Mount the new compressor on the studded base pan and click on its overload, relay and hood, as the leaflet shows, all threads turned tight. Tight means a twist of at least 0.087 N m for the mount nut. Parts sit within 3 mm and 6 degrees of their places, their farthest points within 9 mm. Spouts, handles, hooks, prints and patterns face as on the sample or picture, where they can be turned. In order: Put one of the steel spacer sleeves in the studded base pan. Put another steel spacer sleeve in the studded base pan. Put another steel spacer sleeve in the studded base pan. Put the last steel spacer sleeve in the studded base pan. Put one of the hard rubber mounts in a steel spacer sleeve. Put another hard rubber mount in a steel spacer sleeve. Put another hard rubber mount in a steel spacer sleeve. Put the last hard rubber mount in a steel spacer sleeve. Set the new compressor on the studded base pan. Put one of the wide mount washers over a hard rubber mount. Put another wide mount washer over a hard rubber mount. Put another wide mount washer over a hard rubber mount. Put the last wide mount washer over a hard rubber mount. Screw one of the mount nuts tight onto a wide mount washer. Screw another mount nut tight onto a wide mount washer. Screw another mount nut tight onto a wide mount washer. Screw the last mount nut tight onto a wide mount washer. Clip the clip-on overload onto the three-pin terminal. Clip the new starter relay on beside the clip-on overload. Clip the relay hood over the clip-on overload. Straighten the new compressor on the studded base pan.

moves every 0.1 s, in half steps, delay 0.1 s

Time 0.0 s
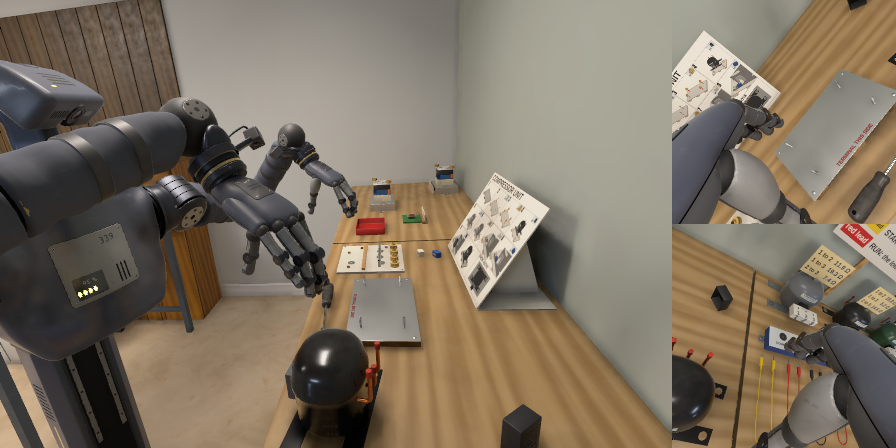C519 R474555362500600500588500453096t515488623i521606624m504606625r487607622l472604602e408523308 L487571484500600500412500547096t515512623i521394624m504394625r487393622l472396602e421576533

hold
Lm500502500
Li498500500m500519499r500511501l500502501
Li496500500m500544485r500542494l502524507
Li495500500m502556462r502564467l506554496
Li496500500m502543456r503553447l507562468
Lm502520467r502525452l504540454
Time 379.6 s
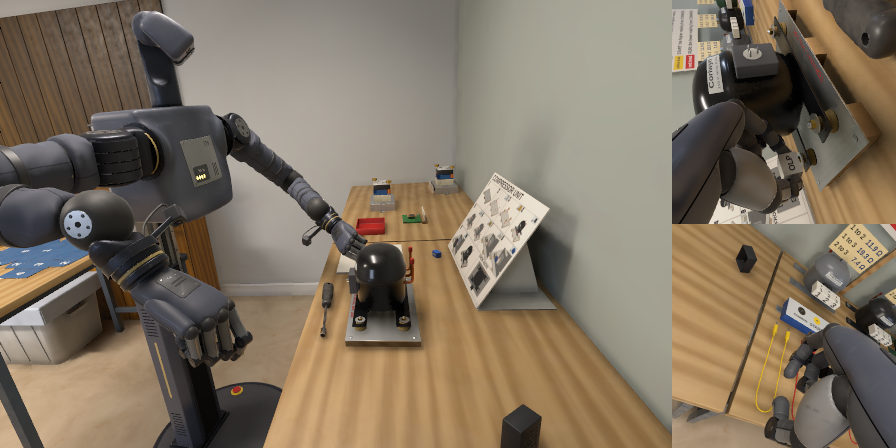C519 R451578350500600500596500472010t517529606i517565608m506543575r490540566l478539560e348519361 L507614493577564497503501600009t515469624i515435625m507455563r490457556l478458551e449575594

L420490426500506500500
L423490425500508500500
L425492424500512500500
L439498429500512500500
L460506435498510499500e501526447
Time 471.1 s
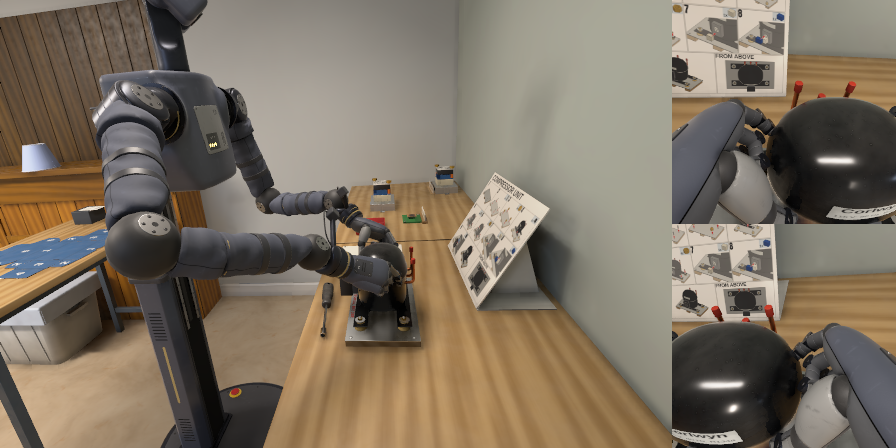C519 R514605447519573566596501472051t500504622i511596624m506544571r490541563l479539557e425544371 L518605476500573431400499498048t499494622i511405624m506457571r490460563l479461557e431580562

hold
Rt513509502i504481502
Rt513510502i504479502l500501500
Rt513511502i504478502
R493480528504496495500t513513502i505477501m500500499l500501499 L484480477494502499500
R492480530505496498500t513514502i505476501r500500499l500500499
Rt513515502i505474501 L484480477
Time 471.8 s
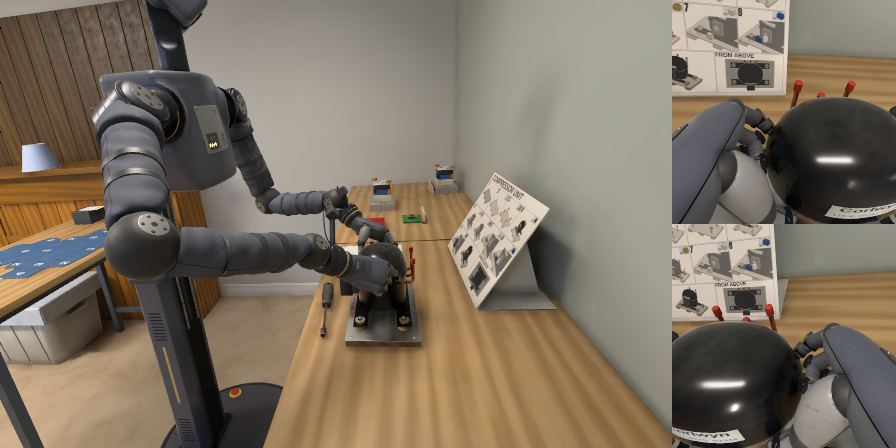C519 R514605448518573566596503471052t501503623i511597624m506544570r490541563l479540556e425544371 L517605476499573431400498498049t499494622i511403624m506457571r490460563l479461557e431580561

Rt513516502i505473501 L484480477495502497500
Rt514517501i505472500m500500499
Rt514519501i505471500r500500499
Rt513520501i505470500l500500499
R492480531t513521501i505468500 L483480476
R489478532 L483478476494502499500e503500495
R489478532505494498500t514523500i506466499m500500499 L483478476
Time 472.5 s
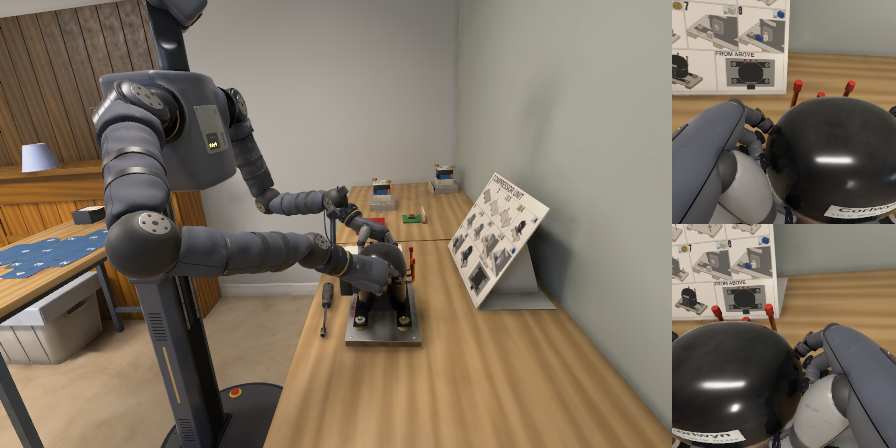C519 R513605448518573566596503471051t501504623i511597624m506544569r491541561l479540555e425543370 L517605476499573432400497498049t499493622i511402624m506457571r490460563l479461557e432580561

Rt514524500i506465499r499501499
R492480531t514525500i506463499
Lr500499500
Rt514527499i506461498m500500499r500500499l500501499
R489478532t514528499i506460498 L483478476
Rt514530499i506459497 L481478475494504499500
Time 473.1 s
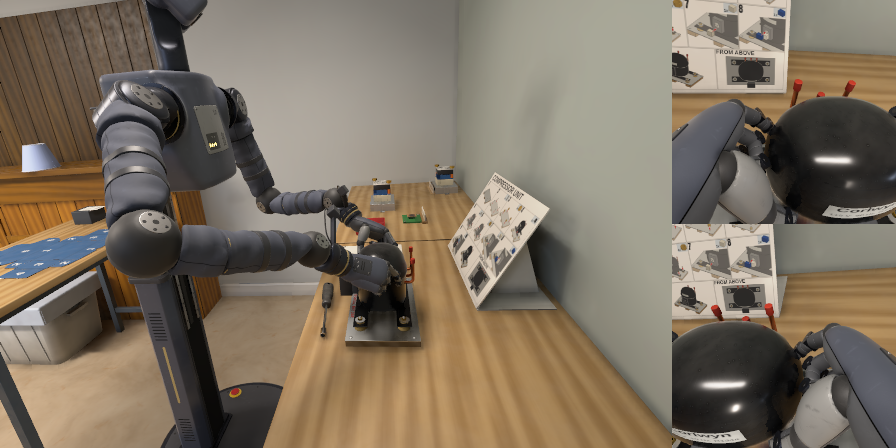C519 R513605448517573566596504471050t501505623i511597624m506544567r490541560l478541554e426543370 L517605476499573432400496497049t499493622i511402624m506457571r491459563l479461557e432580562

R489478532506494496500t514530498i506458496
Rt515532498i507457496
Ri507455496m500501499r500501499l501500499 Lt513490501i505522502
Rt515533497i507454495 Lt513489501i505523502
Rt515535497i507453495 Lt513488501i505525502m500500499
R488476534505494498500 L484478477495504497500t513487501i505526502l500499499
Rt515537496i507451494m500500499r500500499l500500499 L483476476t513486502i505527502r499500499
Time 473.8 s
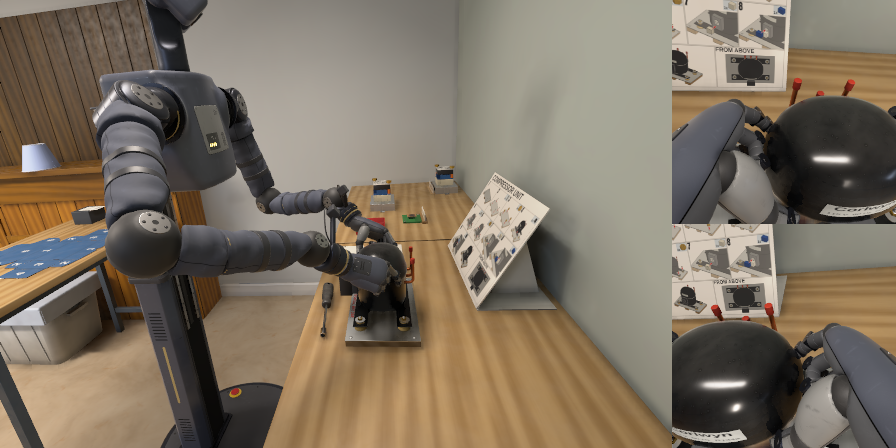C519 R513605448517573566595505470049t500507623i511598623m506545566r490542559l479541553e426543370 L516605475498573432400494497051t502494623i511400623m506457570r491459563l479461557e432580561

R490476535t516537495i508449493m500500498r500500498 Lt513485502i505528502
R491476533506492496500t516538495i508448493r500501498 Lt513483501i505530501m500500499
Rt516539494i508447492m500500498l500501499 Lt513482501i505531502r500500499
Rt516534496i507450495r500501499l500501499 Lt513481500i505532501l501500499
Rt516526499i506457498m500500498r500501499l500501499 Lt514480500i506533501m500500499
R493478532506494496500t516517501i506465501 L484478477494506499500t514479500i506534501
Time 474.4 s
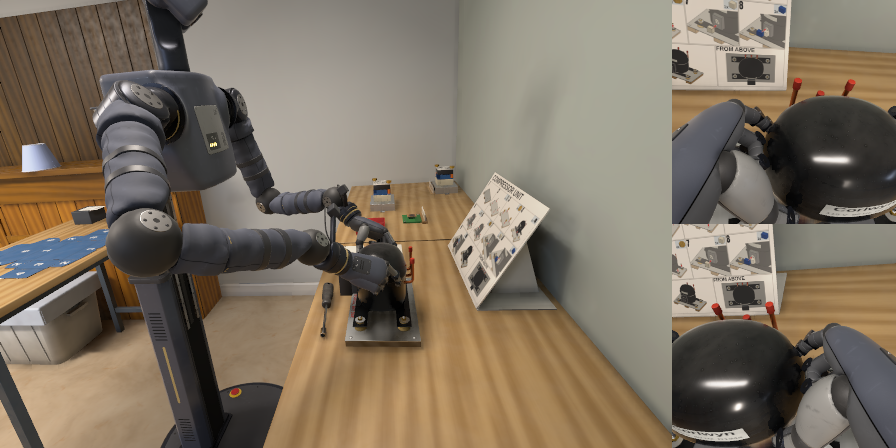C519 R513605448516573566595506470048t499509623i511599623m506545564r490543557l478542552e426542370 L516605475498573432400494497050t501493623i511400623m506457569r490459561l479460556e432580561

R493480532507494499500t516511502i505471502r499500499l500500499 L487482476t514478500i506536501r500499499
R496486531t516509502i505473502 L490486475t514477499i506537500l500500499
R499492530504492495500t516517501i505466501m500500501 L492492476t514475499i506538500m500499499
R501498531t517531498i507454497r500500501l501500501 L494498475495504497500t514474499i506539499r500500499
R503502530506494496500t517548490i509440488 L497502474t513473499i506540499m500499498r500500499
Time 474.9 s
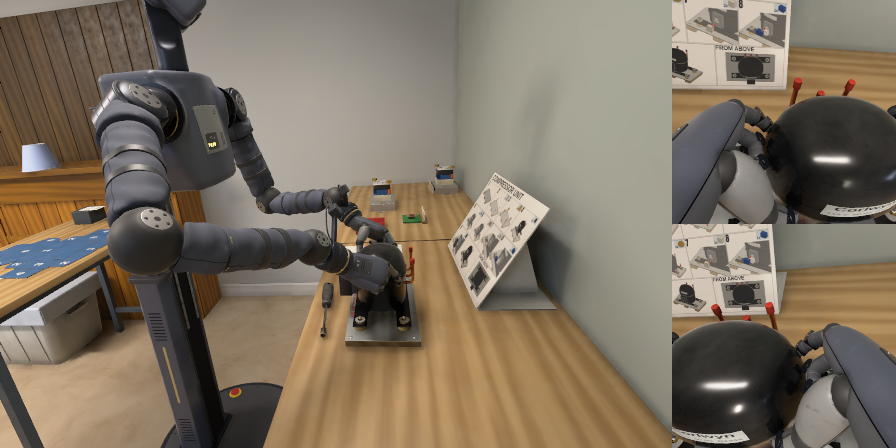C519 R513605448516573566595506470050t500506623i511598623m506545563r489543556l478542551e427543371 L516605476497573431400494497050t502494623i511401623m506456568r490458560l479460554e433580561

R505508531 L500508473t513472499r500500498l500499499
R507510532r500500499 L500512473m500500498r500499498
Rt514542493i504446491m500500499l500500499 L500512473l500499498
R511506536504492495500t513534496i502452495 Lm500500498
R511506538t512525499i501461499m500501499r500501499 L498512472496504500500r500500499
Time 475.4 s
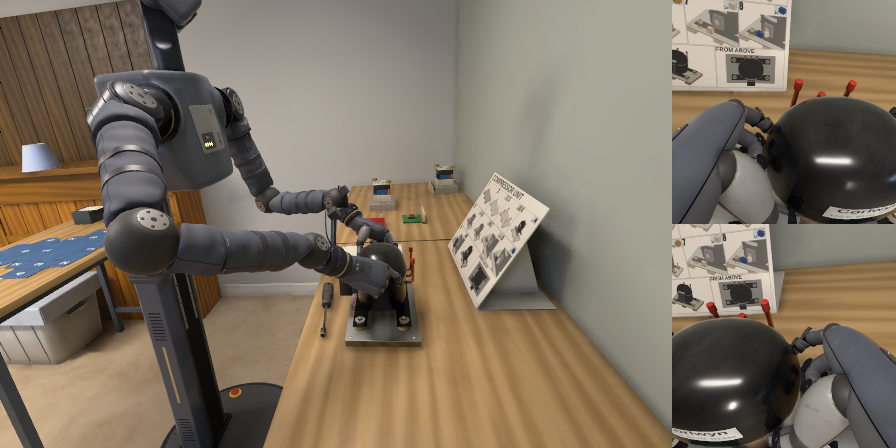C519 R513606447516573567595506470049t502507623i515598623m506545563r490543556l478542551e427543371 L517605476498572431400495497052t503496623i511404624m506456565r490458558l478459553e434579561

Rt513516501i502470501m500501499r500501499
Rt514512502i503476502
R502508532t510509502i503484502 Lt509476500i504528500
R501508525t504504501i502495501 L498510481t503492501i501509501
R500506513t500501500i501501500 L499508493t500501500i500499500
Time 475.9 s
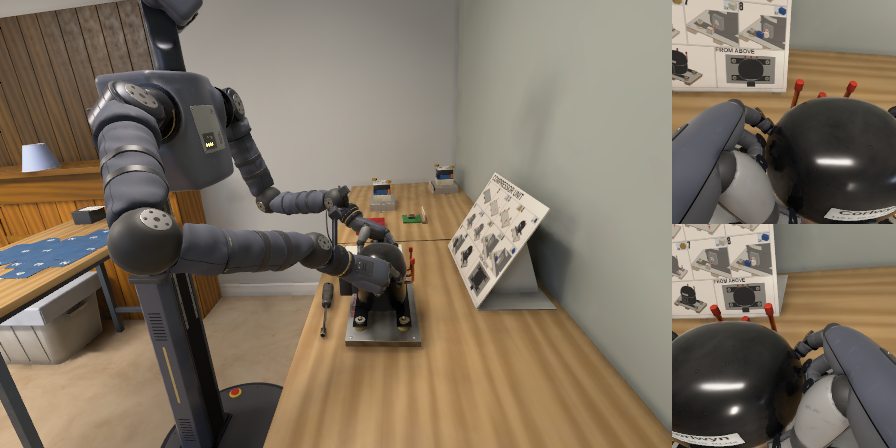C519 R514606448517573567596504471054t501502622i511596623m506546562r490544555l478542551e427543371 L517605476498572431400495498053t503497623i511404624m506455564r490458557l478459552e434579561

R497504496t500500501i501502500e501490494 L501506507t500502500i500498500
R496500480t500499500i501502500 L503502521498502499500
R496496467t500498500i500502500 L505496536
R492492461t505498500i501499501m500499504r500498503l500499501 L503492541t505501501i502503501m500501504r500501502l500500502
R491490463t509499501i502496502m500498507r500499503l501498505 L501490540t508500501i503504501m500500506r500501504l500500503
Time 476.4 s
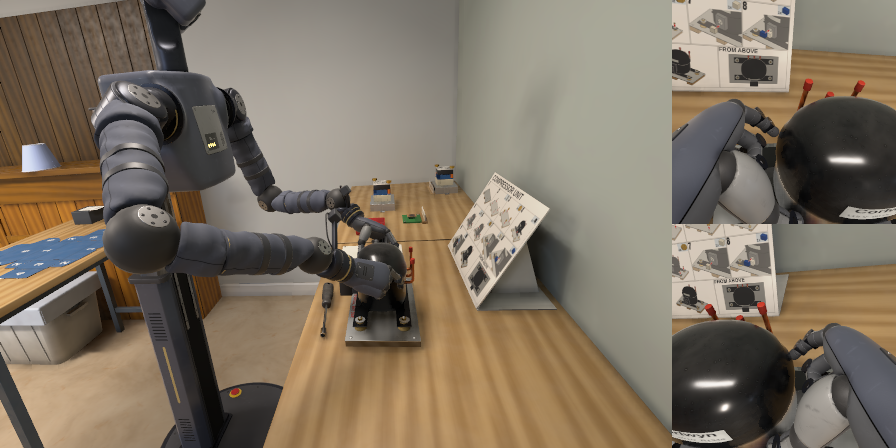C519 R513606443515571569596505473058t501500622i512600623m506546562r490544555l478542551e426539368 L518606481497571430400495499056t503500623i511402624m506455564r490458557l478459552e433578567

R489488464t511501501i503494502m500500507r500499505l500498504 L500488538t509499501i503504501m500501507l500500504
R480480468t509501502i502495502m500500506r500499503l501498504 L491480533t507499501i502503501m500500506l501502505
R470470475m500500506r500497504l501499505 L480472533r500500502
R456456477t503501501i500498501r500498504 L465456536t503500501r500500502
R448446475m500499503r500498503 L456446541m500500501l500500501
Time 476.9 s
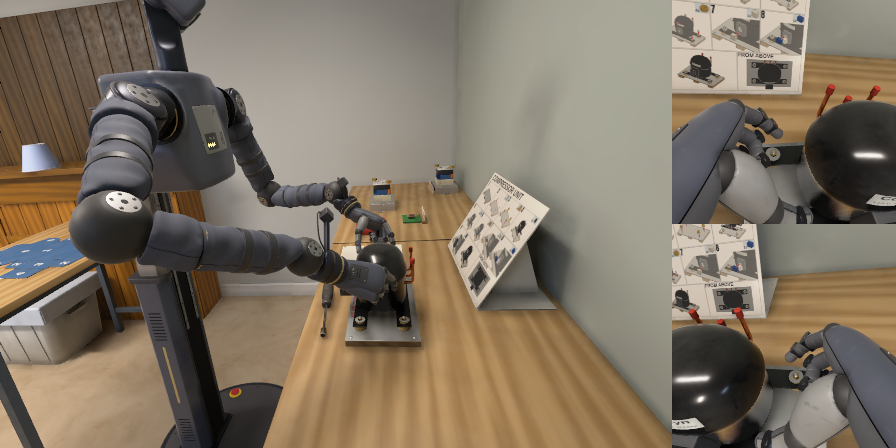C519 R508600435516571569596505473053t513500625i515594625m506544572r490540562l479539557e418531362 L515600490497571430400495499053t513499624i515407625m506456573r490459562l479461558e430576577

R448448475i500499500r500500502 L456448537m500500501r500500502l500500501
R457454479r500500502 L463456531r500500502
R469468485 L474468521
R482480491 L484480515r500500502
R491492496r500501501 L492490507r500501501
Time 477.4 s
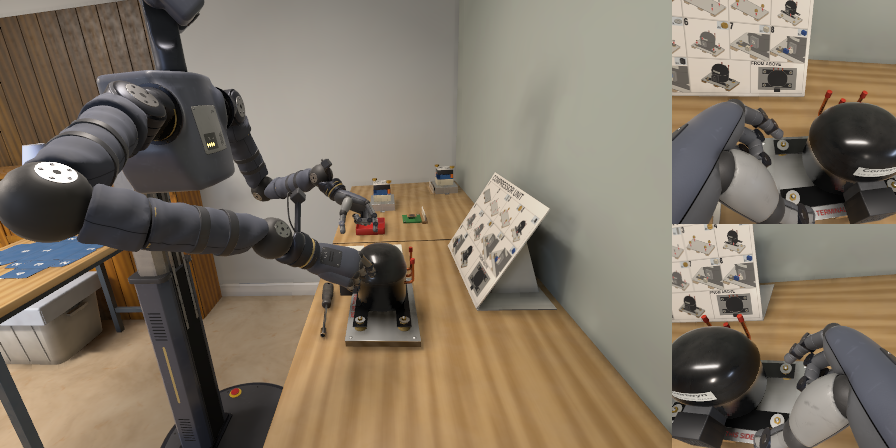C519 R497589429516571568596505473051t514501625i515592626m506543574r490540565l479539559e408522356 L506589498497571430400495499053t515499625i515407625m506456574r490459565l479461559e424574585

hold
hold
hold
hold
hold
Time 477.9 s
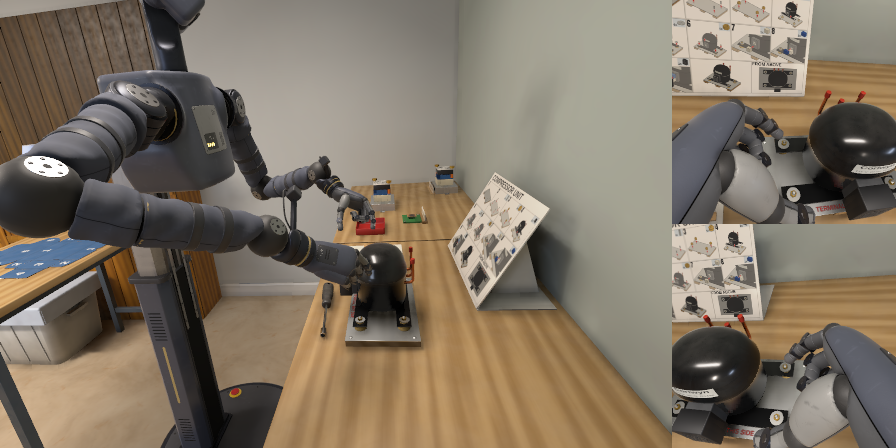C519 R496588429515571569596505473051t515501625i515592626m506543574r490540566l479539559e408521356 L505588499497571430400495499052t515499625i515407625m506456574r490460566l479461559e424573586

hold
hold
hold
hold
hold
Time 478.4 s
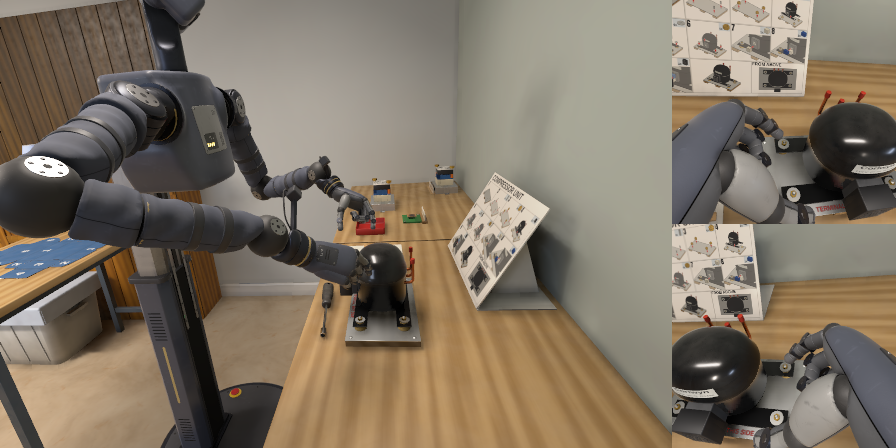C519 R496588429515571569596505473051t515501625i515592626m506543574r490540566l479539559e408521356 L505588499497571430400495499052t515499625i515407625m506456574r490460566l479461559e424573586

done
